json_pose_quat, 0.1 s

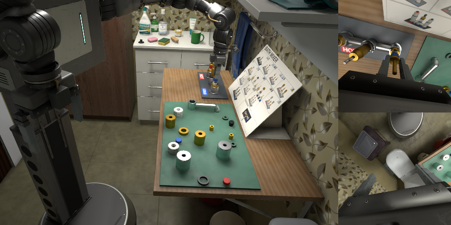R 350 -260 1210, 0 0 -100, 0 100 0, 110. L 466 620 991, 0 0 -100, 43 -90 0, 26. Base. Camera 740 -531 1561, -34 74 -58, 90 44 4
{"right": {"position": [0.350, -0.260, 1.210], "rotation": [0.000, 0.000, -1.000, 0.000], "gripper": 0.110}, "left": {"position": [0.466, 0.620, 0.991], "rotation": [0.000, -0.975, -0.221, 0.001], "gripper": 0.026}, "base": [0.000, 0.000, 0.000]}

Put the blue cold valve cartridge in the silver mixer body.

{"left": {"position": [0.466, 0.620, 0.983], "gripper": 0.017}}
